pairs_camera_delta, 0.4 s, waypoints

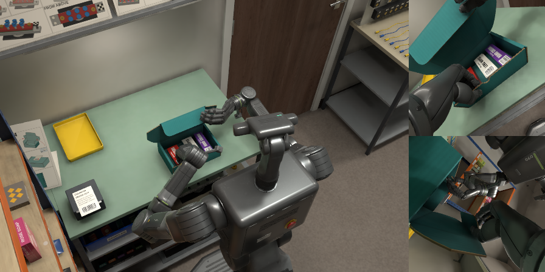R -6 -86 1738, -100 -1 -8, 4 75 -66, 9, tips 18 38 122, 20 62 125, 4 60 124, -12 60 122, -27 62 109. L -61 109 1754, -3 59 81, 37 76 -54, 0, tips 15 -40 123, 20 -52 125, 2 -51 124, -12 -49 122, -27 -50 109. Base. Camera 2360, 2 -62 -78

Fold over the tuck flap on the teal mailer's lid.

R: position x=-1 y=-1 z=-1 rotation rx=-2.8 ry=+0.2 rz=-0.7 grip=+4 thumb thumb_x=-2 thumb_y=-3 thumb_z=+1 index index_x=+1 index_y=+0 index_z=+0 middle middle_x=+0 middle_y=+2 middle_z=+1 ring ring_x=+0 ring_y=+0 ring_z=+0 little little_x=+0 little_y=+0 little_z=+0 | L: position x=+0 y=+8 z=+7 rotation rx=-0.8 ry=+0.3 rz=+0.0 thumb thumb_x=+6 thumb_y=-39 thumb_z=-23 index index_x=-1 index_y=+22 index_z=-11 middle middle_x=+2 middle_y=+9 middle_z=-5 ring ring_x=+1 ring_y=+5 ring_z=-2 little little_x=+0 little_y=-1 little_z=+0 | base forward=+0 left=+0 turn_left=+0.0
